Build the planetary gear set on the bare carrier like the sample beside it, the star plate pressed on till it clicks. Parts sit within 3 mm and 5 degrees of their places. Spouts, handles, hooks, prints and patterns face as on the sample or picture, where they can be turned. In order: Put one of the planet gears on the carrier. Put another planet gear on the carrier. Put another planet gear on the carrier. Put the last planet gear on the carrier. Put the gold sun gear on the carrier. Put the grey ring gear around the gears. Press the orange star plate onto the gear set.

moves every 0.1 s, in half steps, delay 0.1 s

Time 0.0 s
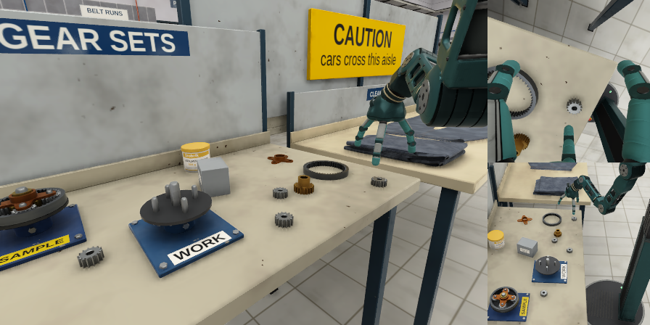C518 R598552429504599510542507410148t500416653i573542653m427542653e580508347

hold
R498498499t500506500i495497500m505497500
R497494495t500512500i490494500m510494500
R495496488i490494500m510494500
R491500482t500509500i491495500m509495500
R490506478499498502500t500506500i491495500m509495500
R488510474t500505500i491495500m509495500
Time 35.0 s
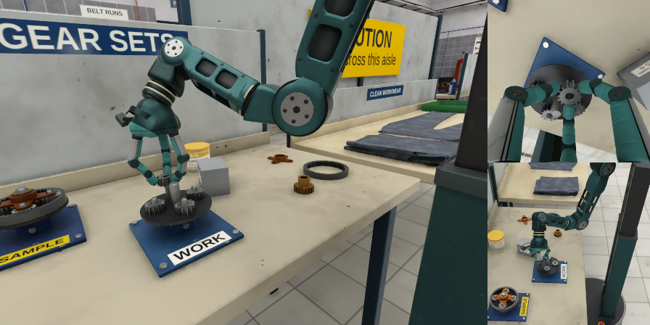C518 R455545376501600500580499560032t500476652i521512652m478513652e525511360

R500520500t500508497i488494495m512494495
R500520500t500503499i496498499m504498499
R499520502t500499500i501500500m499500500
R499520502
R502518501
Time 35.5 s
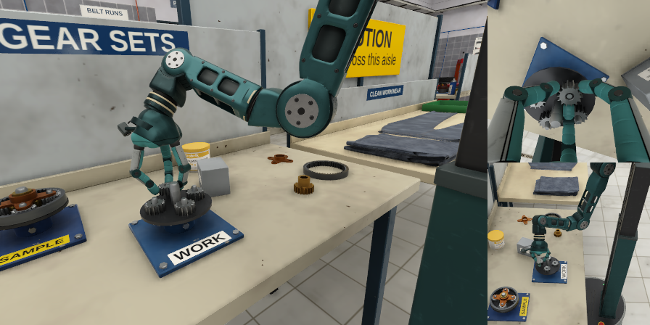C518 R455551376501600500580499560034t500476652i522513652m477513652e526511360

R502510501
Rt500497500i503502500m498501500
R500500500t500495500i504503500m497502500
hold
Ri502501500
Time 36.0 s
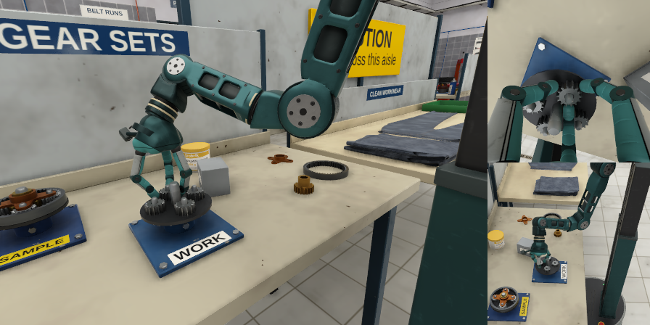C518 R455553376501600500580499560040t500472652i525514652m475514652e527511359

hold
Rt500499500i501500500
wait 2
R500476500
R503454503
R517442514503502505500
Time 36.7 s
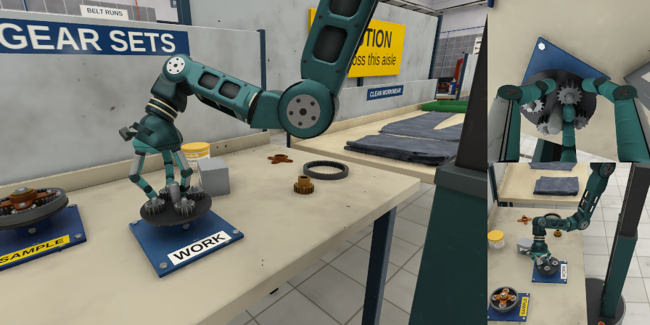C518 R455551376501600500580499559045t500469652i527516652m473515652e527511359

R534448528504506511500
R553464539506510521500
R565478547511514527500
R569488545514516530500
R567494541517516530500
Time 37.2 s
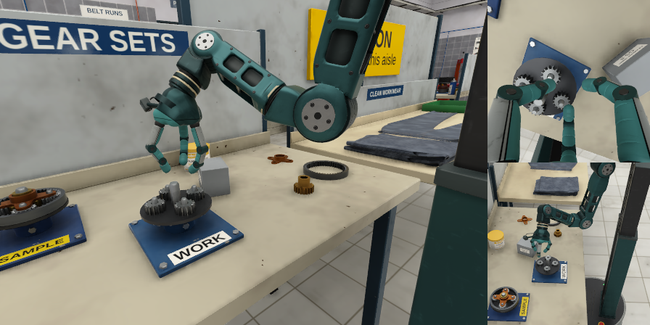C518 R465540384487599505584508554045t500469652i527516652m473515652e536514358

R573498540518516528500
R581502544516518524500
R589506546514522514500
R595508546510524503500
R600512542505526497500
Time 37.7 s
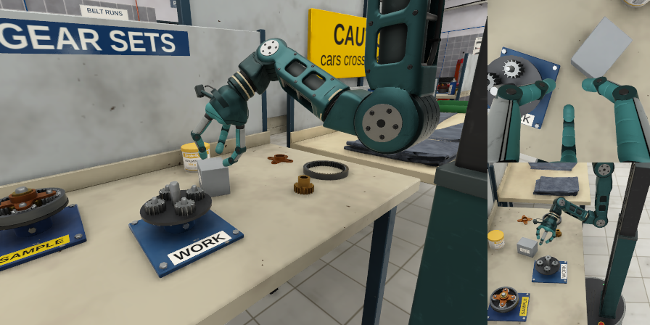C518 R484539395468592522588521542045t500469652i527516652m473515652e555515341

R600516540502528494500
R597518534496530489500
R592518527489528485500
R583520523483526483500
R574520521477524481500
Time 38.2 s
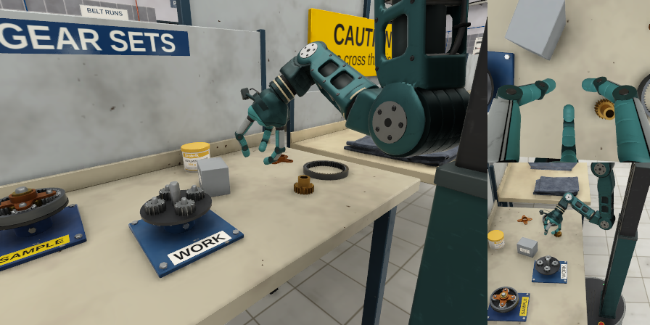C518 R509543405479594528597516520045t500469652i527516652m473515652e554513332

R567520517474524481500
R565522516473524482500
R566528511472524487500
R568534510475524489500
R555540507482520493500
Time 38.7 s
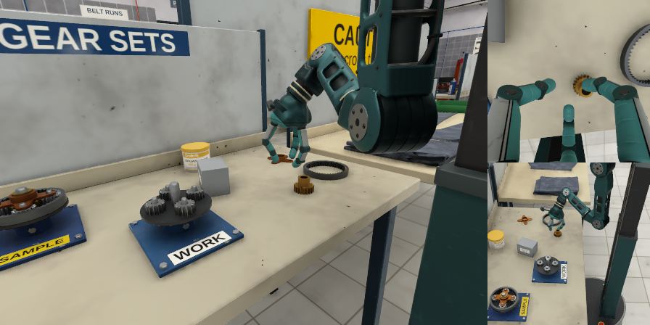C518 R528549408496600509600504497045t500469652i527516652m473515652e550515341

R536542504488514495500
R517528501
R507510501
hold
hold
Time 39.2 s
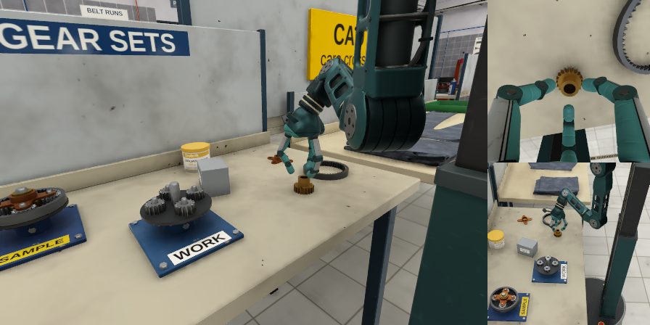C518 R537557409500600499599500486045t500469652i527516652m473515652e549515343

R498514499t500502500i498499500m502499500
R501530498i497498499m504498499
R501534498500498500500t500512496i485491494m516491494
R501528498t500500501i499500500m501500500
R500516500t500509497i489494496m511494496
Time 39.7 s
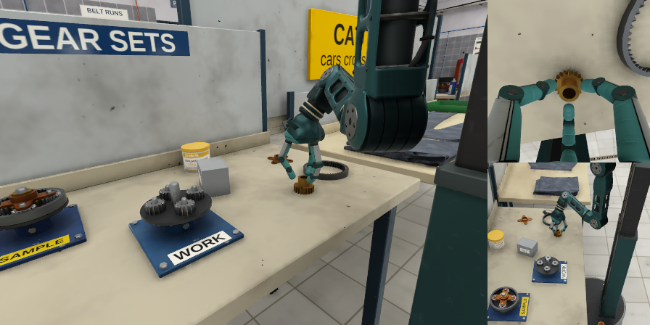C518 R537561409500600499599500486036t500473651i523513651m478513651e549515342

R500506500t500496502i505503503m495503503
hold
Rt500500501i499500500m502499500
Rt500513495i484491493m517490492
Rt500524489i471483483m529483482
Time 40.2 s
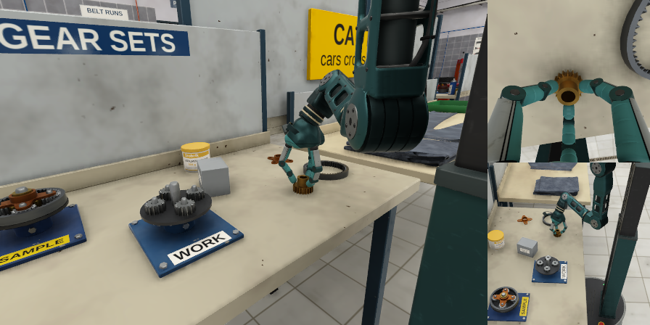C518 R537563409500600500599500487036t500474652i523513652m478513652e549515342

Rt500500501i501501501m500500501
Rt500511496i487492494m515491493
Rt500523488i473485482m528484481
R498498499t500528484i467481476m534481474
R490476499503498500500t500525486i471483479m531482477
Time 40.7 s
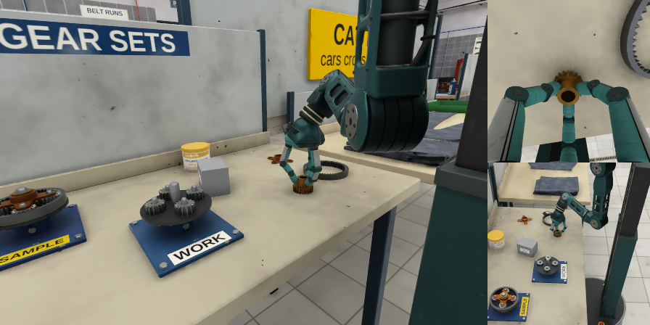C518 R537563409500600500599500487025t500478651i518510650m482510651e549515342

R475452495504494501500t500523488i474485482m529483480
R448438488513490506500t500522488i475486483m527484481
R421436478521486510500t500519491i479488487m523486485
R407440471525482513500t500520489i477487485m525485483
R402448467524480518500t500520490i478487486
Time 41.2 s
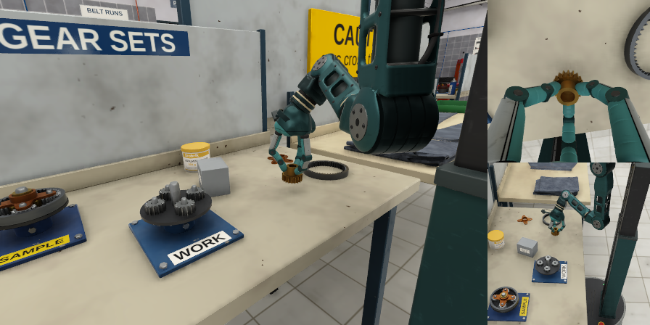C518 R527552407497600508600504493025t500478651i517510650m483510651e550514338

R402456465519480518500m525485484
R399460462510478516500m524485484
R400462458503478513500
R401464453498478509500
R402466449495478503500
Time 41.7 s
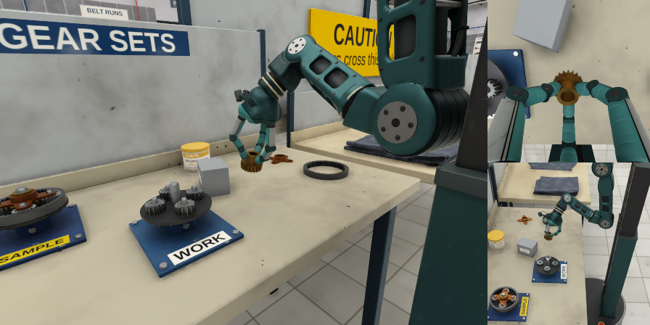C518 R501541397482596519598516513025t500478651i517510650m483510651e557514335

R401470443491478498500t500519490i479488486m524485484
R404474437486478488500
R406476434483480480500
R410480430485482474500
R414486428488484474500
